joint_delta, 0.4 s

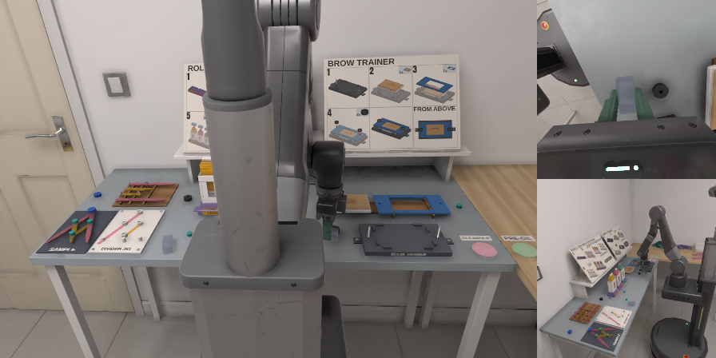R joints 9 33 117 0 31 -86, 378 -115 896, 0 0 -100, 98 -21 0, 25. Torso joints 485. Base. Camera -438 -49 1504, 87 9 -48, 8 -100 -5

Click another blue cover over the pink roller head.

R453378442500680521475
